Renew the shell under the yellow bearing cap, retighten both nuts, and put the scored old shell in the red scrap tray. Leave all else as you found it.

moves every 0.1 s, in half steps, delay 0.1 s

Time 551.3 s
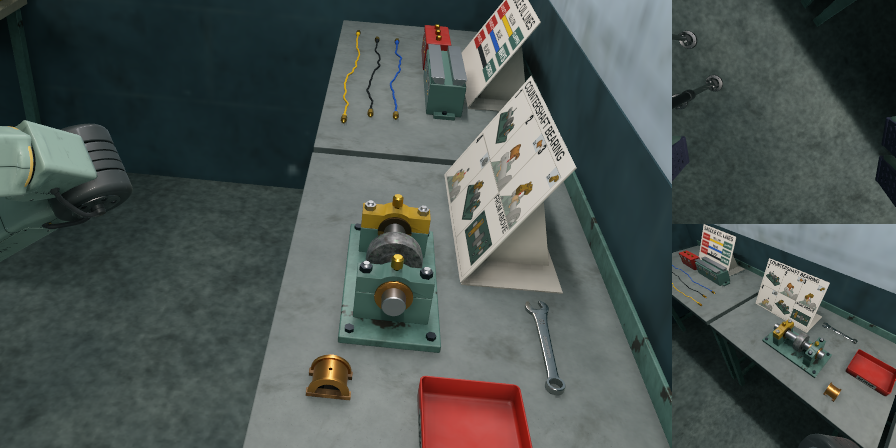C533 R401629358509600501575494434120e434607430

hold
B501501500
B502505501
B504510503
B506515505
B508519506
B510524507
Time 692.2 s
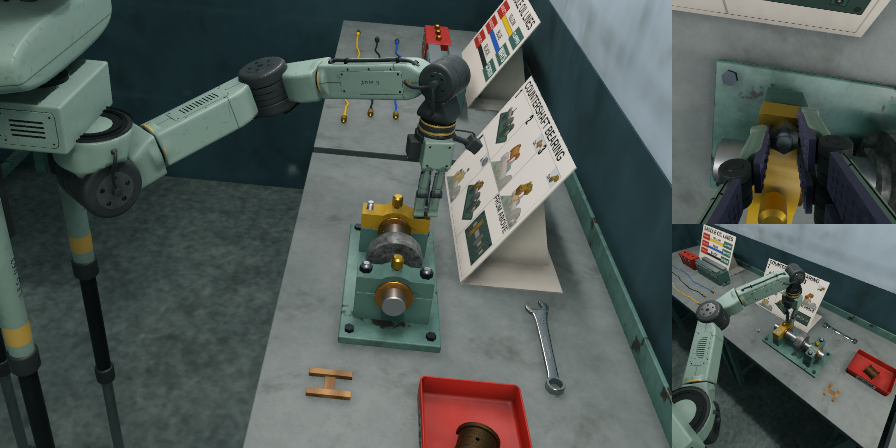C533 R554667526500600500512500401024e477631565

R503500503500404500500e497490500
R503500503500384500500
R501500502500378500500e493482501
R500500503500378500500
R497498503502378499500e493482501
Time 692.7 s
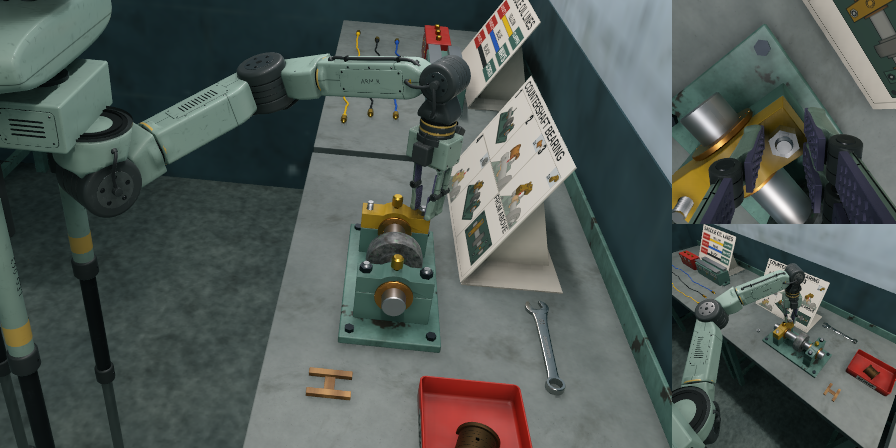C533 R554667526500600500589500454027e476628565

R497500500500380500500e492480499
R497500500500378500500
R497500500500376500500e493482498
R497500500500376500500
R499498498500380500500e492478496
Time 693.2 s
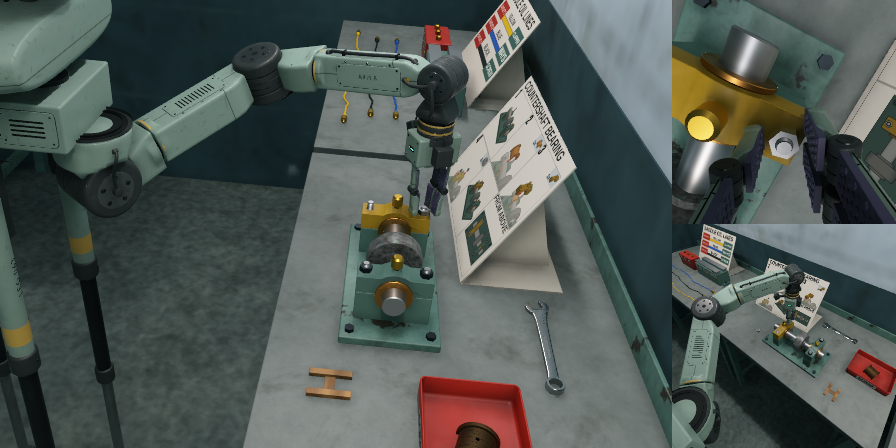C533 R554667526500600500582500557027e474623565

R499500498500382500500
R497500497500380500500e493478495
R497502497500380500500
R500498497500378500500e499496498
R500500497500380500500
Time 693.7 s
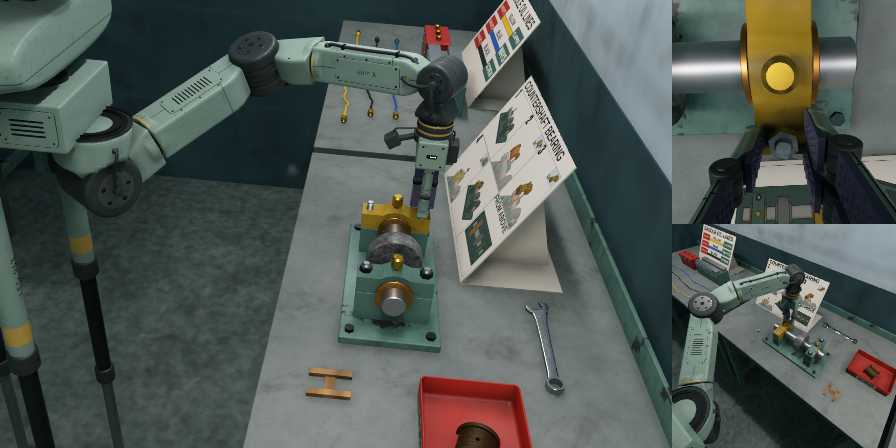C533 R553667526500600501488499599027e473619564

R502500496499382498500
R502500496500382500500e503504497
R502500496500378500500
R504502499500380500500
R503500500500378500500e502500499
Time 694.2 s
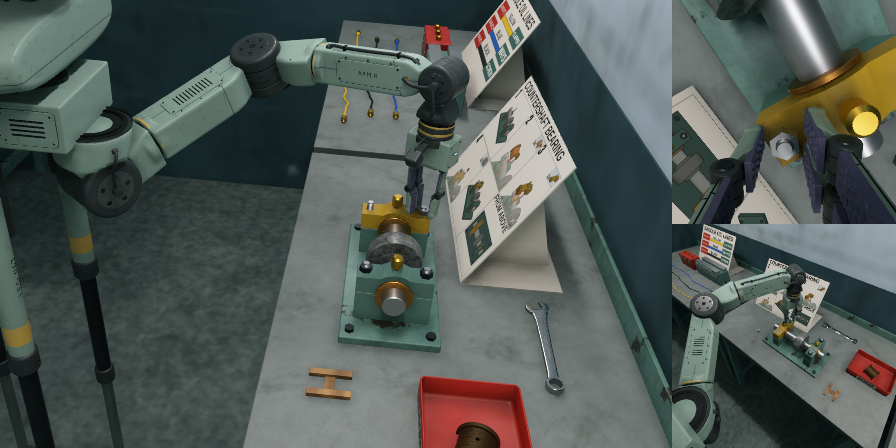C533 R554668525500600501407500537027e473619563

R503500500500382500500
R503500500500382500500
R503500500500386500500e494480492
R501500502500428500500
R501498502502470499500
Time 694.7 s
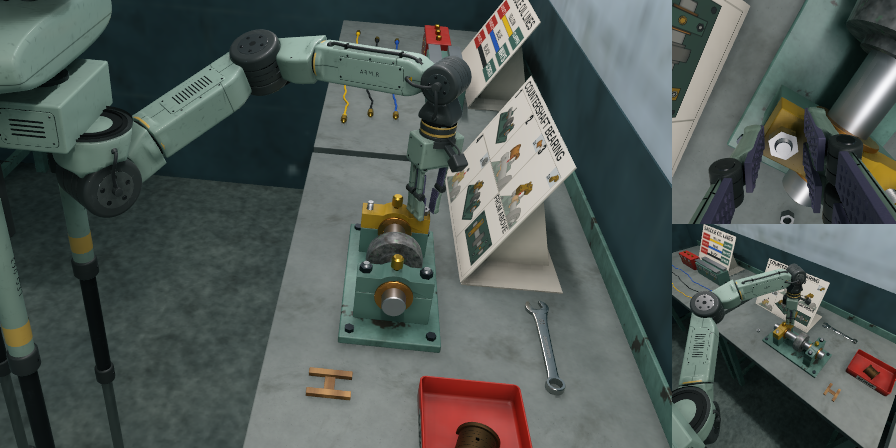C533 R555667525499600500416500446027e473617562

R500500500
R500500500500500500500
R500500500500500500472
hold
hold
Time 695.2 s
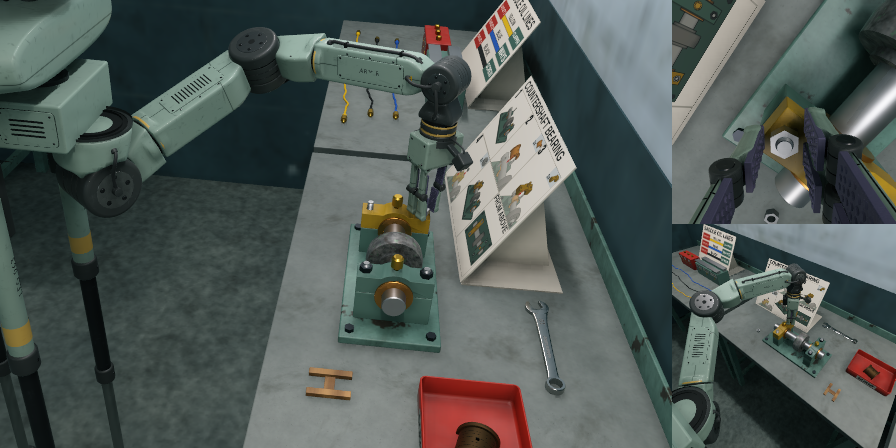C533 R555667525500600501417500444024e473616562

hold
hold
hold
R500500500500508500500
R497500500500546500500
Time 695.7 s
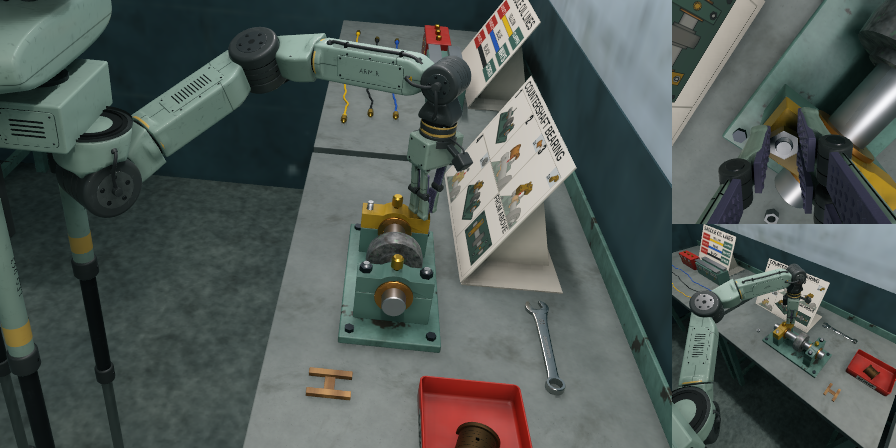C533 R555667525500600501416500446018e473617562

R497500500498586501500e502516509
R497500500498606501500
R496500501500612500500e502518509
R496500501500612500500
R496500501500614500500e504518507
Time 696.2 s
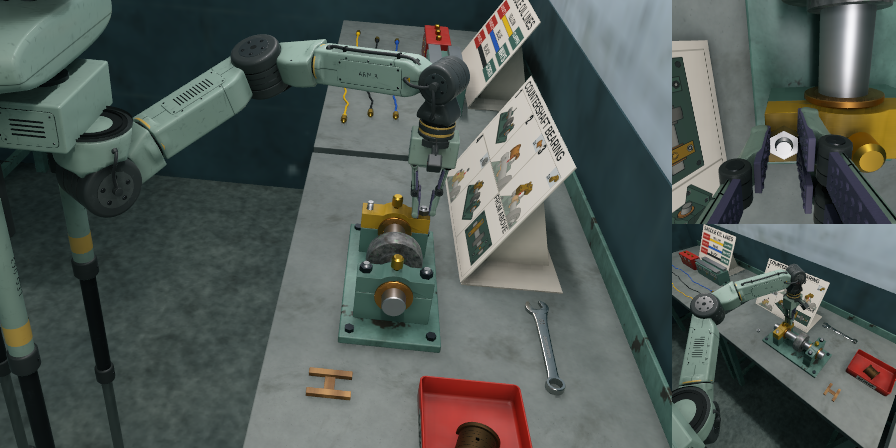C533 R554667525500600500405500531018e474621564

R497500503498612501500
R497500503500614500500e505518506
R497500503500612500500
R497500503500614500500e504516505
R498500504501614502500e504512502
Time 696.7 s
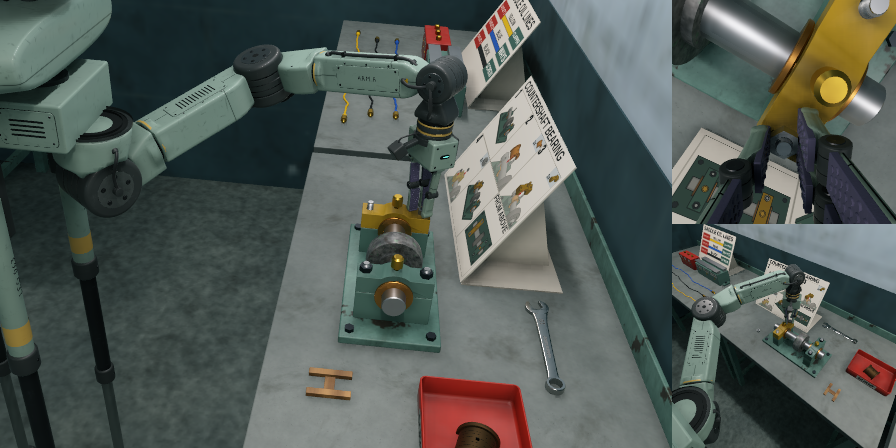C533 R553668526500600500475500597018e474626566

R500500503501614502500
R500500503500614500500e504514502
R500500503500614500500
R500500503500614500500e503510500
R501500502500612500500
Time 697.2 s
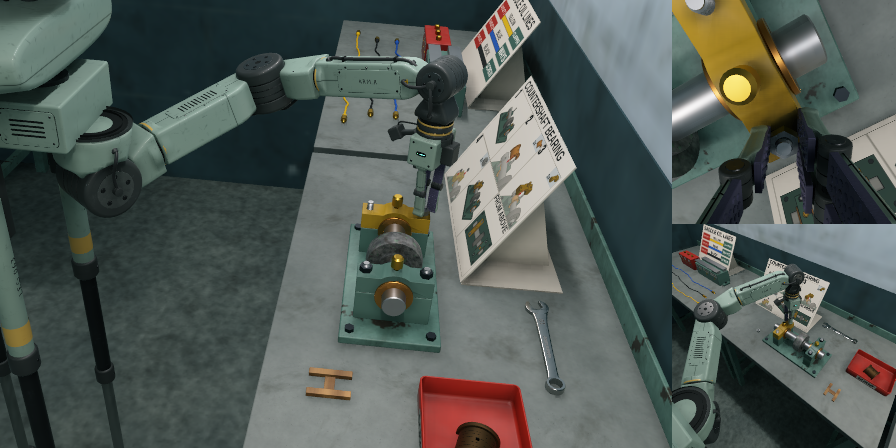C533 R554668526500600500568500573018e476630566

R501500502500614500500e504510499
R501500502500614500500e504506499
R503500500500612500500e497486497
R503500500500610500500
R502500499500590500500e503500497
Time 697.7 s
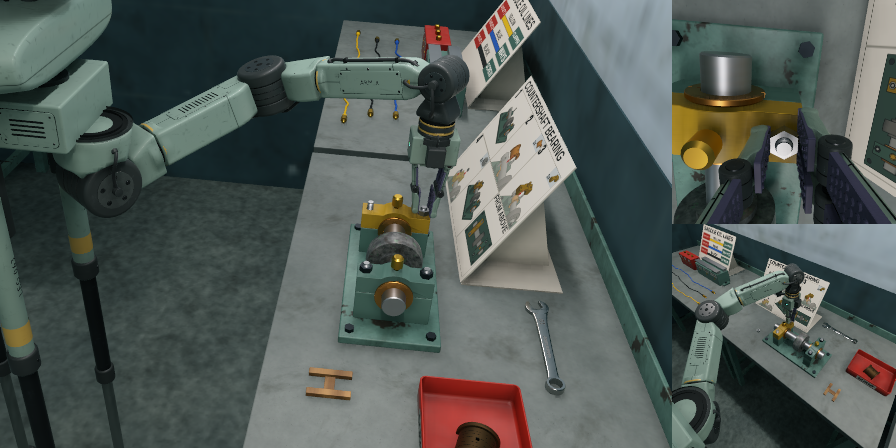C533 R554668527500600500598500481018e476630565

R500500500500566500500
R500500500500552500500
R500500500500544500500e502502499
R500500500500536500500
R499500498500528500500
